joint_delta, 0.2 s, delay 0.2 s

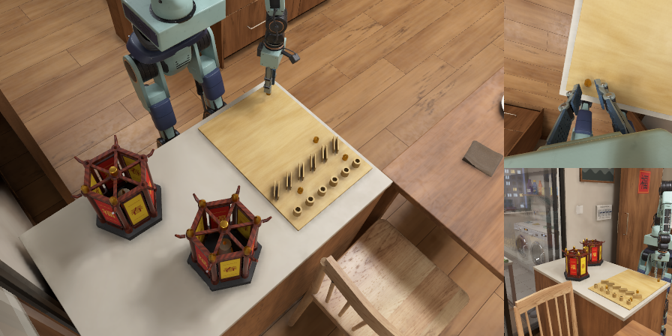R joints -28 41 3 131 -15 8 15, 328 177 61, 1 0 -100, 51 -86 0, 33. Torso joints 436. Base. Camera 1043 -599 1190, -37 37 -85, 66 75 4

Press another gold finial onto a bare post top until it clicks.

R483555481484499459504500 B500500500
